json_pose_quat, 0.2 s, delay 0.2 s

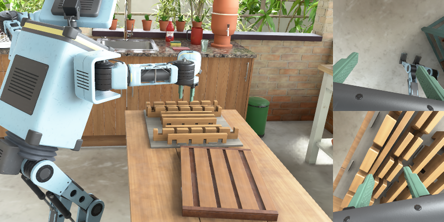R 616 -258 111, 0 -1 -100, 7 -100 1, 56. L 409 437 241, 0 0 -100, 0 -100 0, 110. Base. Camera -777 -1238 706, 73 58 -37, 64 -77 5
{"right": {"position": [0.616, -0.258, 0.111], "rotation": [0.003, 0.999, 0.036, 0.000], "gripper": 0.056}, "left": {"position": [0.409, 0.437, 0.241], "rotation": [0.000, -1.000, -0.001, 0.000], "gripper": 0.110}, "base": [0.000, 0.000, 0.000]}

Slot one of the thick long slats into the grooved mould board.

{"right": {"position": [0.625, -0.244, 0.111], "rotation": [0.003, 0.983, 0.186, 0.000]}}
